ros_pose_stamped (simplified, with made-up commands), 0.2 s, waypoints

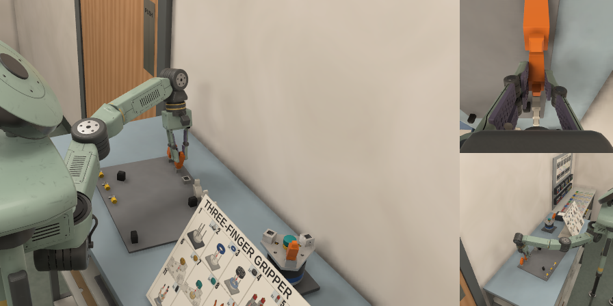R 722 380 75, -3 -31 -95, 99 -10 0, 21. Base. Camera -15 -936 1014, 49 70 -52, 84 -53 9
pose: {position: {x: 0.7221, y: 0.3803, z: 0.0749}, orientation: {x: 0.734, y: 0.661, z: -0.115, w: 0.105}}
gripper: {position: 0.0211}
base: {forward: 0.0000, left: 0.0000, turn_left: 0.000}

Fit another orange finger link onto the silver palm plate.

pose: {position: {x: 0.7221, y: 0.3803, z: 0.0809}, orientation: {x: 0.734, y: 0.661, z: -0.115, w: 0.106}}
gripper: {position: 0.0103}
